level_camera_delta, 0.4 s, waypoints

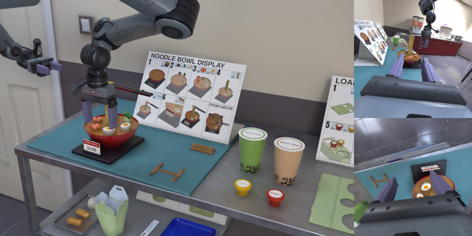R -235 523 1152, 0 100 1, -88 0 48, 86. L -481 470 1526, 74 0 -68, -68 0 -74, 46. Base. Camera 1556, 0 40 91, 100 -1 0

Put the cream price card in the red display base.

R501500501500500500500 L500500500 B500500500
